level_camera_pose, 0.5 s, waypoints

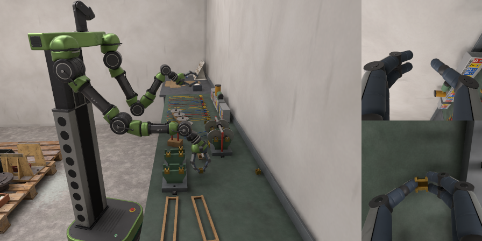R 92 703 1146, 6 93 -36, -99 0 -15, 14, tips 0 -16 144, 12 16 146, -12 16 146. L 103 341 1800, 98 2 18, -2 100 0, 30, tips 0 24 146, 12 -23 147, -12 -23 147. Base. Camera 1600, -1 35 94, 100 2 0
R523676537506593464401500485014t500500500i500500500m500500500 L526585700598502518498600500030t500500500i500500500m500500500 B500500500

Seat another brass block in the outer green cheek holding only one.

R523667537505593465401500486001t500518492i500484493m500484494
